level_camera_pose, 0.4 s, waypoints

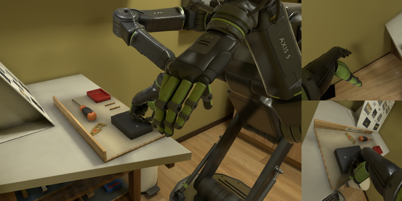R -16 437 716, 1 100 1, -98 1 20, 0, tips 17 34 106, 19 55 108, 6 43 74, -10 40 66, -21 39 59. L 64 205 370, 0 100 0, 80 0 60, 96, tips 15 12 123, 21 -106 124, 4 -106 125, -13 -107 122, -28 -104 102. Base. Camera 470, 1 44 90, 100 -2 0
R496609429501600501402501520000t500500500i500500500m500500500r500500500l500500500 L516551343500600500580500560096t500500500i500500500m500500500r500500500l500500500 B500500500

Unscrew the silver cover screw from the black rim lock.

R496609429501600501401501490000t501505499i501496497m500500497r500500497l500501498
